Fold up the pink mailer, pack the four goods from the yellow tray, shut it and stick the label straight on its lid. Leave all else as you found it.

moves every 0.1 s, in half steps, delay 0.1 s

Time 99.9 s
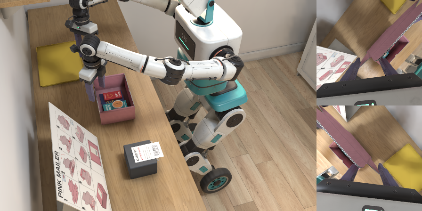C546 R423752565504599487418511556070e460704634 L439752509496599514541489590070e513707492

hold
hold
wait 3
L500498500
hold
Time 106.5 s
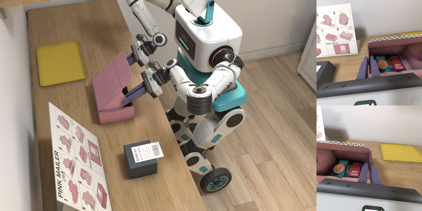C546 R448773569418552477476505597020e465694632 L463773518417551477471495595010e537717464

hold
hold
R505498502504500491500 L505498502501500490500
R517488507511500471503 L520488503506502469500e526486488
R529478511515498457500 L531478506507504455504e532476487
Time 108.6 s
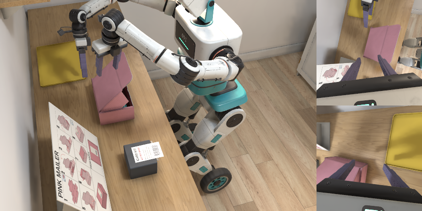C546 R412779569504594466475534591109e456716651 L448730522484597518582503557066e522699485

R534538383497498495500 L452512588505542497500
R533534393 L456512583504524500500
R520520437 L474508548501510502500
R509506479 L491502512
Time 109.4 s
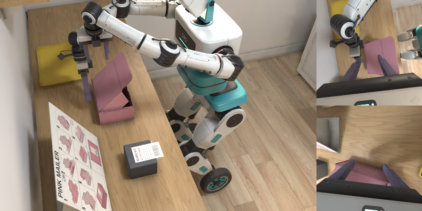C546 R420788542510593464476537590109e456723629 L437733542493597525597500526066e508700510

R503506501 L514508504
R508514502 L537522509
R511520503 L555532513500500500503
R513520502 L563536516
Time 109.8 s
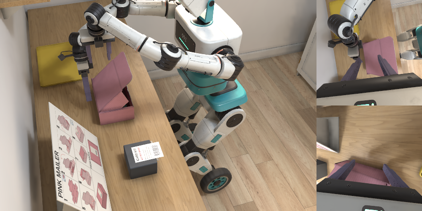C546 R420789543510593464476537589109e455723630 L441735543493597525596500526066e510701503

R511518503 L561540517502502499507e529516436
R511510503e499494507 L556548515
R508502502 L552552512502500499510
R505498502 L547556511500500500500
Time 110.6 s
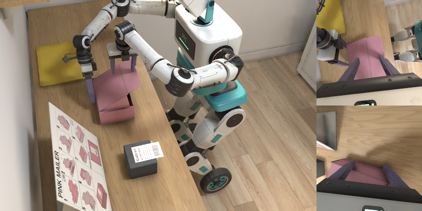C546 R424793543510593464476537589109e455723632 L463757549489596524596504526076e520711480

L521566505497502511500
L511562503498500508500
R503502501 L504554500497500511500
L502542499493500517500
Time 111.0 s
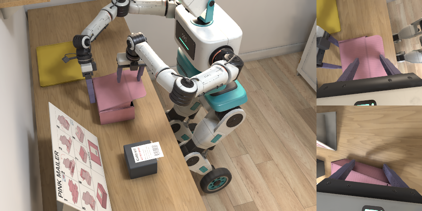C546 R424793543510593464476537589109e455723632 L468772550481596522596513526081e523717474

R503500501 L499532498493500524500
L497524499492500532500
L496518497491500534497
R503500501 L494514497490500535500
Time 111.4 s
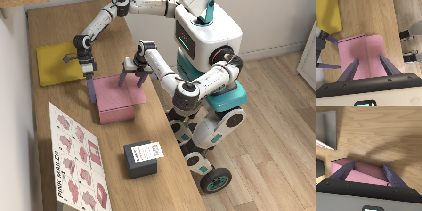C546 R424793543510593464476537589109e455723633 L468779550464592518592531525081e526719471

L491516496490500535492
R504502500 L489516497490500535500
R506502499 L486512496490500535500e491516505
R509502500 L484510495490500535507e490518503
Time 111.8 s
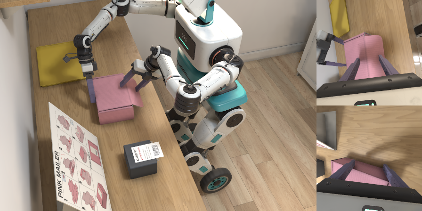C546 R424793544509593464476537589109e455723633 L467782550441580511580556522073e527721470

L486508496493500524514
L494506497499500498500
R506504499 L496506497504498477521
R504504498 L502504499507498471500
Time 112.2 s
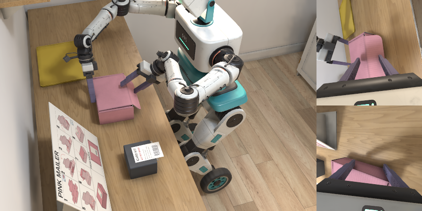C546 R424792544509593464475537589109e455723633 L466782550431571509572567519073e526723471

R499502498 L509502500508500468528
L507498501508500468500
R497500499 L512498505509500470500
L517496507508500473500
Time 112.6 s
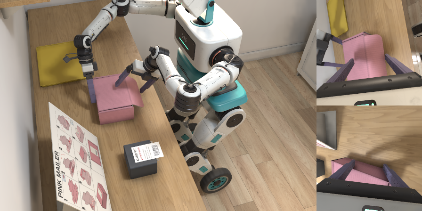C546 R425793544510593464476537589109e455723633 L467782550449585513585548523121e527720470

L518496504505500479500
hold
L503500501
hold
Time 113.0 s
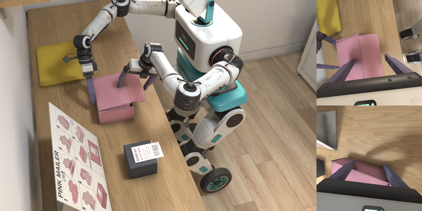C546 R424793543510593464476537589109e455723633 L470781551462591517591534524121e527719471

hold
R501500502500502500500 L490502499501500497500e498496501
R504500503 L479502495503500496497e496500505
R505500504 L472500495503500496500e494502506
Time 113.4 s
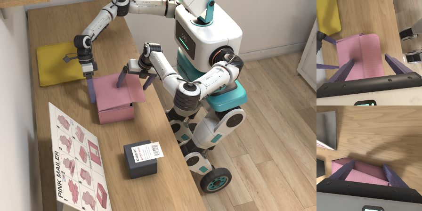C546 R425793544509593464476537590109e455723633 L469782550462591517591533524121e527718471

R506502503 L473500492501502497496
L474494494
L470490491499500503493
L467488490500498500500
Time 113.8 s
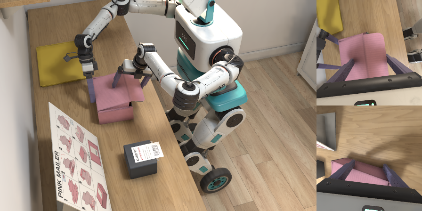C546 R424793544508593464478537590109e455722634 L465780550464591518592532523119e526719472

R515502499 L464486488502498495493
L459486488503498489500
L458490486503496485490
L460494485503496485500
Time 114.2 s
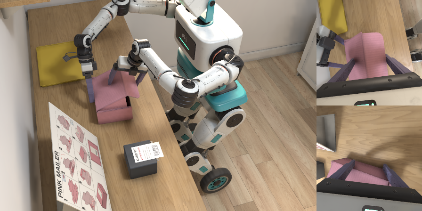C546 R423793544508593464478537590109e455723634 L459774548465592518592531523112e525717473

L466502489502498487490
L467502490502498499490
L469504489499498507490
L478502494499498507497
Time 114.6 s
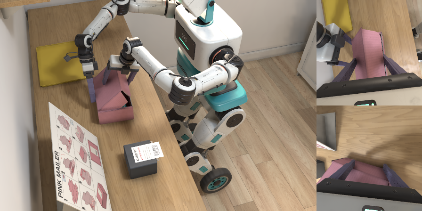C546 R425792544508593463478538590109e455722635 L452772546465592518592531523095e522716476

L492500498
hold
hold
hold
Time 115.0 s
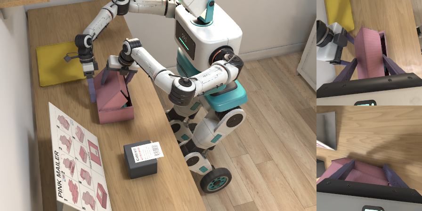C546 R425792544509593463477538590109e455722635 L450773546463591518592532524097e522717475

hold
R500500500500500500500 L500500500
hold
hold
hold
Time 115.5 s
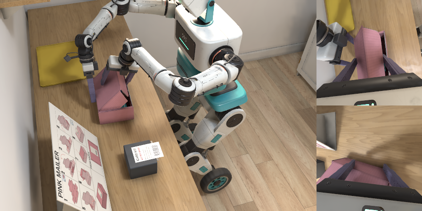C546 R425792544509593463478538590109e455722635 L450773546463591518592532524097e522717475

hold
R504502500500498500500 L496502497
R507504501500496500500 L494506497
L494506497498500501500
R505502502502498499500
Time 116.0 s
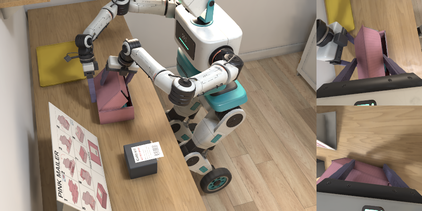C546 R425793544509592463477538590110e455722635 L450773546463591518592532524097e522717475

R505502502
L499500498
L500500500500500500491
L507506501500502500500
L515512503501504497487
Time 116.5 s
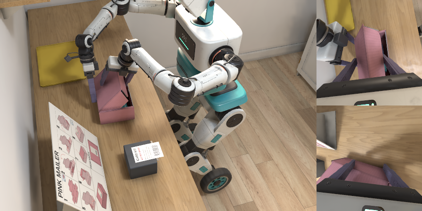C546 R425793544509593463477538590110e455722635 L450773545463591517592533524097e522717476

L518516504501504490500
R500502500 L521524505505502479500
L518528504507502471500
L521534505507502467511
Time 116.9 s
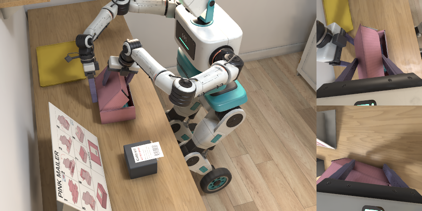C546 R426793544509593464476537590109e455722635 L451773546465592519593531522089e522718475

L526536506504500473500
L522526506501500486528
L521520505
L521520505503500496508
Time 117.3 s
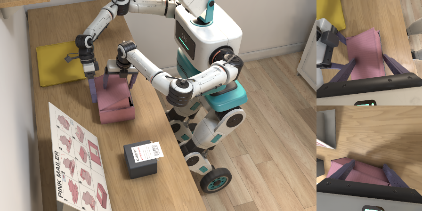C546 R426793544509593464476537590109e455722635 L455778547478595521596518522114e520719477

L519522506
L515524503
L511526503
L505526502500500496500
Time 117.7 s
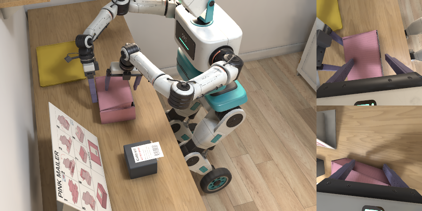C546 R426793544509593464476537590109e455722635 L458781547477595522596518522122e521721475

L505520502
hold
hold
R495462498 L505480502
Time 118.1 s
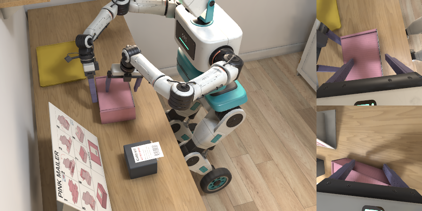C546 R426793544509593464476537590109e455722635 L458783547477595522596518522122e521722475

R492424498500500500491 L506448499502500495493
R496410500 L511428487500500500500
R502422504504500500465 L521436468498500505477
R507450505510500501500 L538464440499500514500
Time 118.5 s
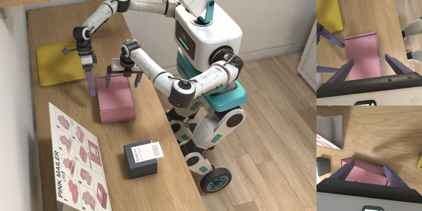C546 R425780544509593464476538590109e456717634 L460774546478595522596517522122e523718475

R515476506511502503460 L554488416498500522460e604506423
R515488507511502503473 L562498405497500524478e626516422
R510488510511502503467 L562498405497502524481e637524434
R506490511513502502500 L562500405496500523500
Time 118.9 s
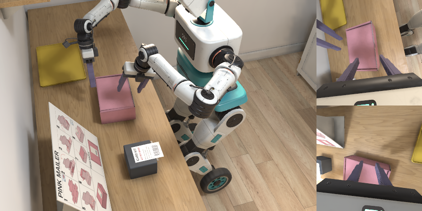C546 R427772546507595470477530592048e457711632 L470769530464591520592532522081e544719460

R507490508513502502480 L562500405496500523483
R508488507513500502500 L562500405496500523500
R508488510511500503495 L562500405496500523490
R508490510510502501500 L562502405496500523500
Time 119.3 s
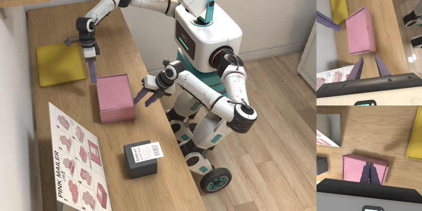C546 R429770548505598479477521595003e459708629 L484769509447583518585549521046e578727452

R508490510510502501500 L561500403496498523500
R507488508510502501500 L560500401496498523500e654534569
R507488508510502501500 L560502401496500523500e634534579
R507488508 L557502400495500523500e609536582
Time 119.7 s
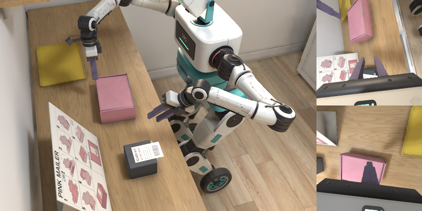C546 R430767550503599487478514597000e461705626 L498769488433573516574564520036e615735463

R508488510503500501500 L553508401495498521500e575534571
R508488511 L532526405497500515500
R510486510 L510542410498500508500
R506490506 L501532443
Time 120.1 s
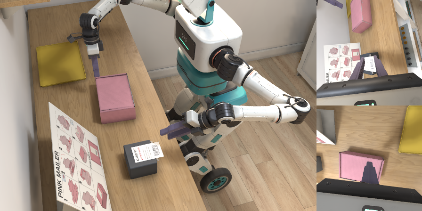C546 R432765552502599489478511597000e461703627 L508771467422561514563575518036e632742477

hold
hold
L498500501498500501500
hold
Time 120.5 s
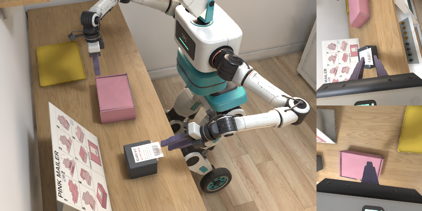C546 R433763553503599489478511597000e461702628 L508775460422561513562576518036e631742476

L500500500
L498500501
L489508501
L480518504
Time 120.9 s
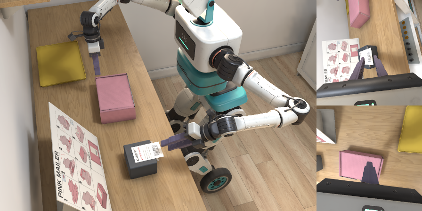C546 R433763553503599489478511597000e461702628 L508776460421560513562577517036e632742476

L475520504500498500500
L472520504
L472520504
L476518502500500500487
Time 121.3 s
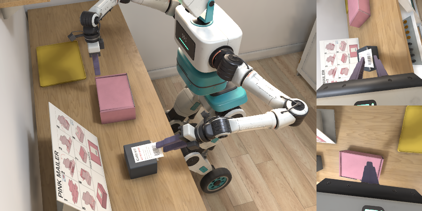C546 R433763553503599490478511597000e461702628 L503780461421560513562577518036e628741473

L485504501
L493488499500498500464
L497482499
L495480498
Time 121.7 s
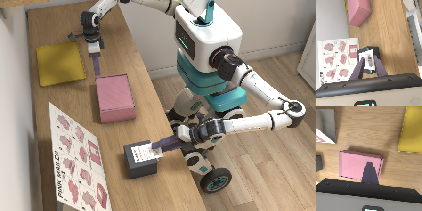C546 R433763553503599490478511597000e461702628 L500781461422561513562576518029e626739470

L492492498500500500500
hold
hold
L500498500
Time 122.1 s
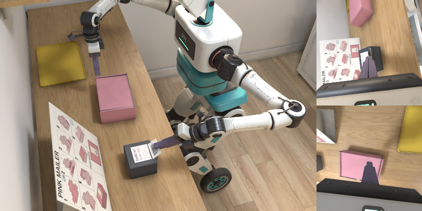C546 R433763553503599490478511597000e461702628 L499778461421560512562577518000e625739470

L497488499
L496476500e494508497
L492470498
L486468496
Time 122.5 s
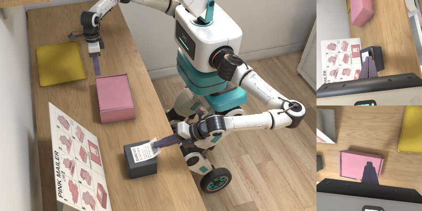C546 R433763553503599489478511597000e461702628 L499776461421560512562577518000e625740470

L486460496
L487450498
L492440498
L496438497
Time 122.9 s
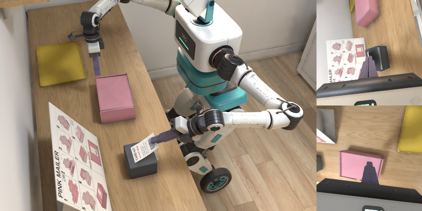C546 R433763553503599490478511597000e461702628 L496767460421560512562577518000e621739467

L500460500
hold
hold
hold
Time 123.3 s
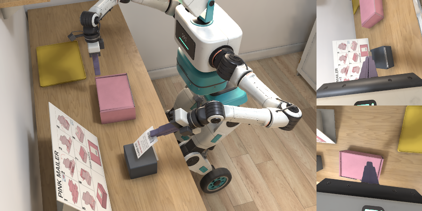C546 R433763553503599490478511597000e461702628 L496758460421560512562577518000e620738466

L500500500
L497500506
L481500540500502500500
L464500576
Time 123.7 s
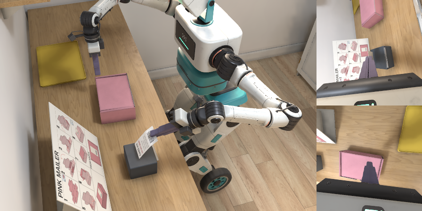C546 R433763553503599490478511597000e461702628 L495758460421560512562577518000e619738466

L458500594500502500500
L456498595500502500500
L458498594500502500500
L458498594500504500500
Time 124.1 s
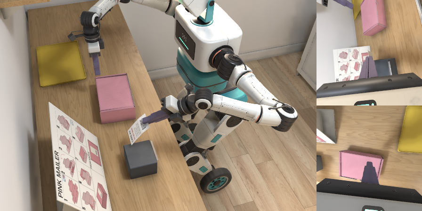C546 R433763553503599490478511597000e461702628 L487758479422561513562577517000e612735461

L459498595
L459500595
L458500594500502500500
L456498595501504502500e392468486
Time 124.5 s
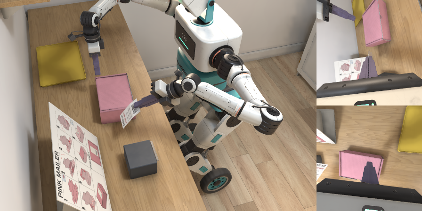C546 R433763553503599490478511597000e461702628 L477758499422561515562576516000e595731454

L456498595e387466493
L458498594500502500500e378470503
L459500595502504499500e378474514
L458498594e378474528
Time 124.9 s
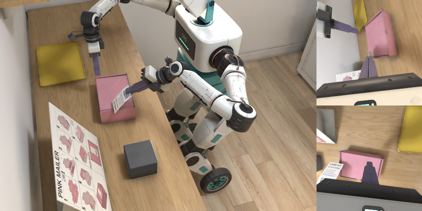C546 R433763553503599490478511597000e461702628 L468758520422561516563577514000e569724453

L458498594e380474538
L459500593500502500500
L465510583
L472522565
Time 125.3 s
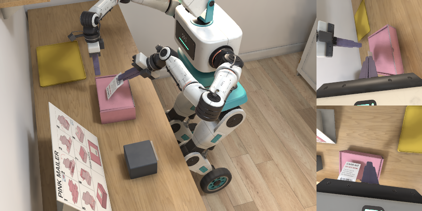C546 R433763553503599490478511597000e461702628 L458758541423561518563576514000e542718461

L486534537
L500542513
L510542501
L513536502
